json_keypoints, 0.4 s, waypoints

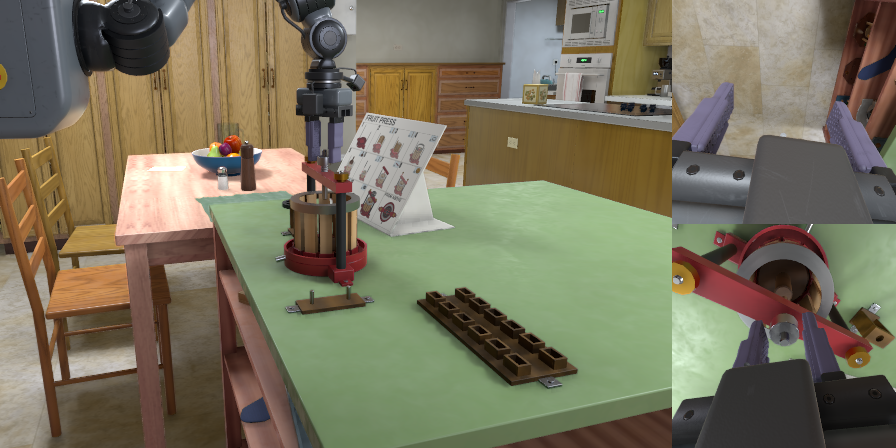R 35 -569 213, -1 0 -100, 68 73 0, 36. L 387 63 298, 0 0 -100, 0 -100 0, 94. Base. Camera -1043 -420 380, 95 -15 -27, -16 -99 0
{"right": {"points": [35.7, -569.7, 333.0, 15.8, -589.7, 213.0, 53.9, -548.6, 213.0]}, "left": {"points": [386.9, 62.6, 417.9, 386.8, 5.7, 297.8, 386.8, 119.7, 297.9]}, "base": [0.0, 0.0, 0.000]}

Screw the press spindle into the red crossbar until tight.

{"right": {"points": [35.9, -570.7, 332.5, 39.4, -597.3, 212.2, 30.9, -542.0, 212.7]}, "left": {"points": [386.8, 62.5, 418.0, 386.7, 5.5, 298.0, 386.8, 119.5, 298.0]}, "base": [-0.6, 0.0, 0.000]}
